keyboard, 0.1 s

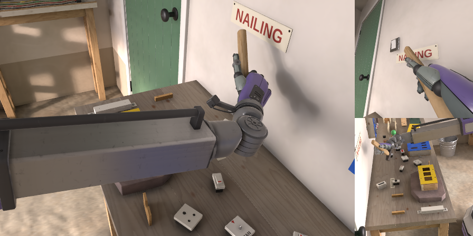R 176 396 664, -17 47 87, 60 -65 47, 0, tips 76 88 80, 22 33 71, 5 30 68, -12 26 56, -26 27 48. Base. Camera 601, 2 62 79, 100 -3 0

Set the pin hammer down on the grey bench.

> f4
